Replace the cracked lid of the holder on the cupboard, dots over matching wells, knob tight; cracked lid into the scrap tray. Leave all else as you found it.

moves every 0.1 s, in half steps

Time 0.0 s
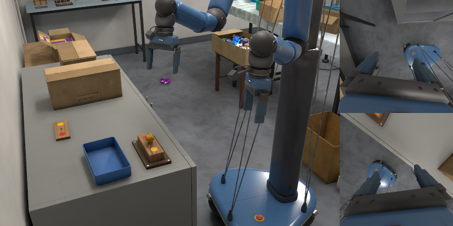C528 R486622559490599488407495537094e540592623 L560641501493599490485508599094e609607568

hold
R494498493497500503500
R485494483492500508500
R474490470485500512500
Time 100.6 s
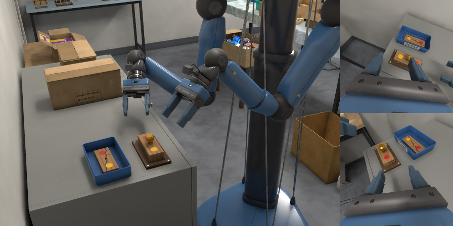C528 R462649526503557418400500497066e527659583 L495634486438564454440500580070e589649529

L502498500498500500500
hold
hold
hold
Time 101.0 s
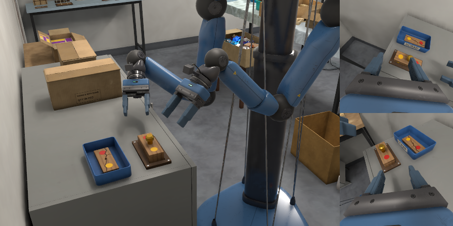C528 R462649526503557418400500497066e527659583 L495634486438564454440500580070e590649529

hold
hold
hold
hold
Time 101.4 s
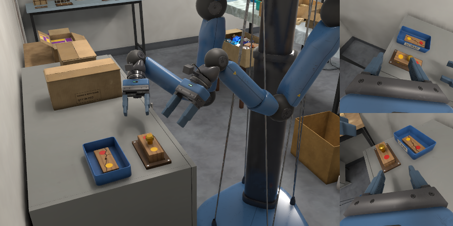C528 R462649526503557418400500497066e527659583 L495634486438564454440500580070e590649529

done
